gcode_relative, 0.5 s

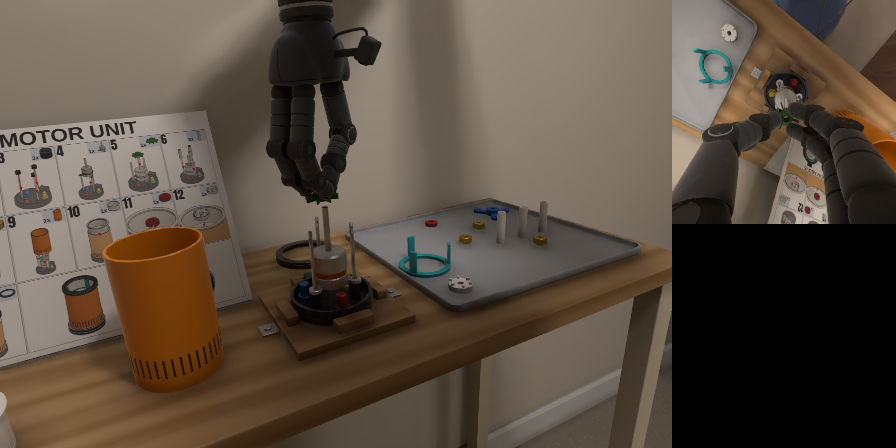R 554 -53 185, -1 -1 -100, -16 99 -1, 7, tips 0 -15 176, 15 14 178, -15 14 178. Base. Camera 163 308 307, 68 -66 -32, -71 -70 -7

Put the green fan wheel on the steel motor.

G91 G1 X-3.9 Y-0.8 Z-15.1 A0.0 B0.0 C0.0 S0.0
